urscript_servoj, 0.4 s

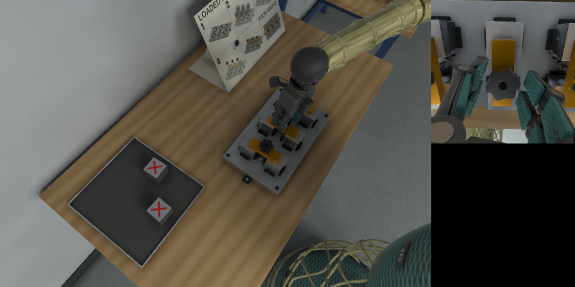R joints 100 63 79 129 -88 -85 84, 567 -251 98, -1 1 -100, -33 -94 -1, 49. Torso joints 627. Base. Camera 497 288 855, 24 -40 -88, -84 -55 2
servoj([1.7369, 1.1056, 1.3785, 2.2466, -1.5286, -1.4850, 1.4649])
rq_move(143)
set_torso([0.627])
set_base([0.000, 0.000, 0.0000])

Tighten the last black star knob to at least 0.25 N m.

servoj([1.7281, 1.1009, 1.3864, 2.2430, -1.5286, -1.4970, 0.6501])
